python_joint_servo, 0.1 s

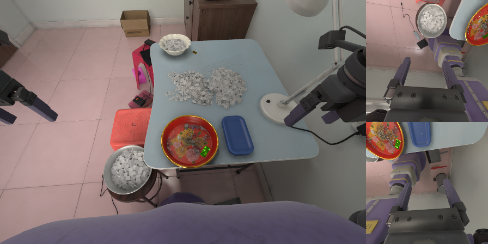R joints 41 79 -10 134 102 -115 50, 243 -260 310, 0 0 -100, 0 -100 0, 68. L joints 65 76 -36 121 97 -115 43, 285 274 316, 0 0 -100, 0 -100 0, 68. Torso joints 337. Camera 114 -5 543, 51 -4 -86, -7 -100 0
right.servo_j([0.715, 1.379, -0.175, 2.330, 1.774, -2.005, 0.879])
right.gripper.move(0.068)
left.servo_j([1.140, 1.325, -0.622, 2.107, 1.690, -2.006, 0.749])
left.gripper.move(0.068)
torso.move(0.337)

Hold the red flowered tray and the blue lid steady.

right.servo_j([0.708, 1.373, -0.181, 2.328, 1.760, -2.001, 0.867])
left.servo_j([1.137, 1.309, -0.627, 2.116, 1.682, -2.003, 0.760])
